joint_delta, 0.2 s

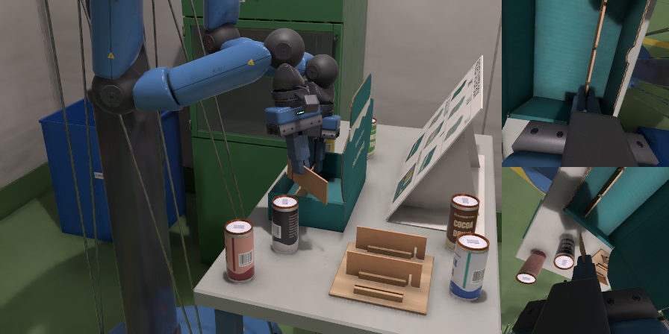R joints -18 -14 124 -9 -101 -125, 366 -158 1000, 18 -10 -98, 63 78 4, 2. L joints -21 -13 103 9 -87 -69, 336 77 894, 0 -18 -98, -100 0 0, 7. Torso joints 845. Base. Camera 626 -1092 1447, -33 85 -42, 94 35 -2

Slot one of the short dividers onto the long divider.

R453481507503520460498 L500500500500500500502 B500500500
